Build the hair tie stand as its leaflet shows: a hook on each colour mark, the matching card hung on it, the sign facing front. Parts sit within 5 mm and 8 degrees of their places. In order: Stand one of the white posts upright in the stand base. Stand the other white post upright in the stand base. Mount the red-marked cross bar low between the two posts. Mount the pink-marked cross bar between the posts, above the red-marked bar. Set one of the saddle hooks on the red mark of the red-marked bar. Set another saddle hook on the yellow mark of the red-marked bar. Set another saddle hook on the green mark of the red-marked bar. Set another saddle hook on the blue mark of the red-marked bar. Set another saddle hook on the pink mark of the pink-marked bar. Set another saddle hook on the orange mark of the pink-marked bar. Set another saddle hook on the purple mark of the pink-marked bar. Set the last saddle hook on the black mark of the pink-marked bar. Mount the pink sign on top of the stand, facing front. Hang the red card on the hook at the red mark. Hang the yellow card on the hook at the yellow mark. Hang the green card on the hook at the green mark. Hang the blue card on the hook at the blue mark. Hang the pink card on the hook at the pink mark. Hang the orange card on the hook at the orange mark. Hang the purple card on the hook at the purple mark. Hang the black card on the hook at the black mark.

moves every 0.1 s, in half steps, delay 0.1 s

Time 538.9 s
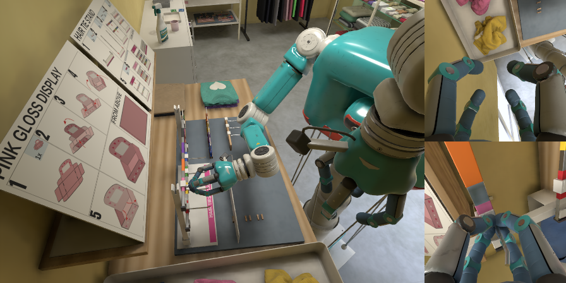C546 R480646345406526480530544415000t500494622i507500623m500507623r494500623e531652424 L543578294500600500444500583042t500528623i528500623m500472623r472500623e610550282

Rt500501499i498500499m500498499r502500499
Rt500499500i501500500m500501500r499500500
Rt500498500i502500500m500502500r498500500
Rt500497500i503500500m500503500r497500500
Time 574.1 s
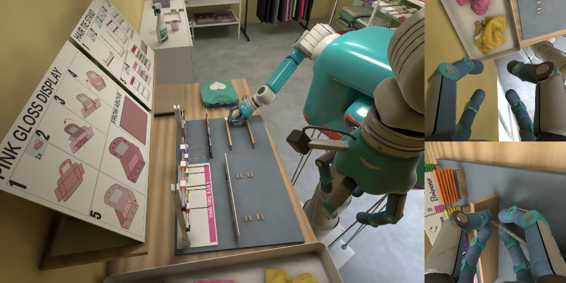C546 R515705480425566492553552433012t500488623i514500623m500514623r486500623e601625520 L543578294500600500444500583042t500528623i528500623m500472623r472500623e610550282

Rt500505500i495500500m500495500r505500500
Rt500505500i495500500m500495500r505500500
Rt500500499i495500500m500494500r505500500
Ri494500500m500499499r505500500
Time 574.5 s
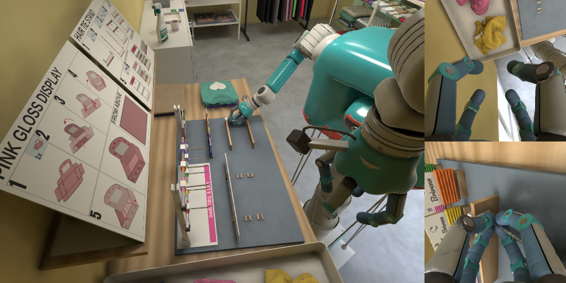C546 R515704480425566492553552433004t500492624i510500624m500509624r491500623e601625520 L543578294500600500444500583042t500528623i528500623m500472623r472500623e610550282

Rt500503498i497500498m500496498r502500499
Rt500507497i492500495m500491495r507500496
Rt500509497i490500493m500488494r509500494
Rt500507497
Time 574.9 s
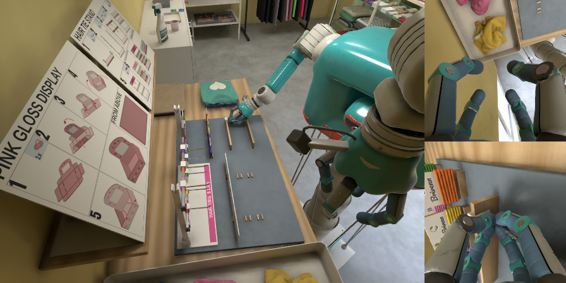C546 R515704480425566492553552433002t500493623i508500624m500508624r492500624e601625520 L543578294500600500444500583042t500528623i528500623m500472623r472500623e610550282

Ri491500495
hold
Rt500507496
hold
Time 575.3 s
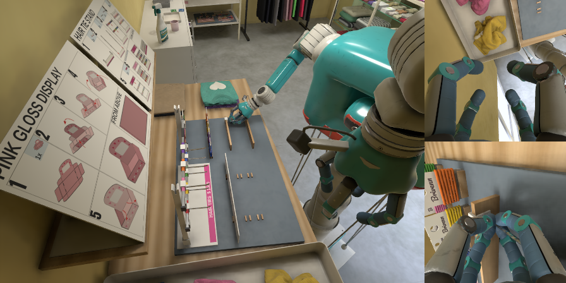C546 R515704480425566492553552433001t500493623i508500624m500508624r493500623e601625520 L543578294500600500444500583042t500528623i528500623m500472623r472500623e610550282

R502492500501500506500
R502484500500500512500
R502480500497500515500
R502476500497498517500r506500497
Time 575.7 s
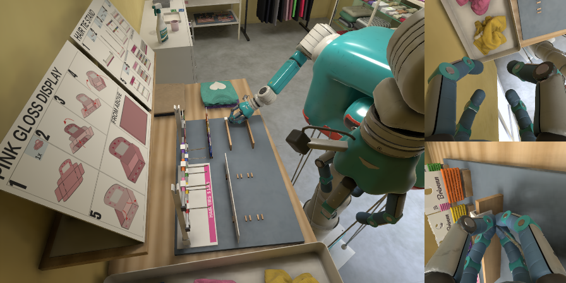C546 R515702480422562492550555433000t500494623i508500623m500508624r494500622e604627518 L543578294500600500444500583042t500528623i528500623m500472623r472500623e610550282

R502476500498500519500
R504476499498500519500
R504478501499500516500i492501496r506501497
R504482501499500515500r506501497
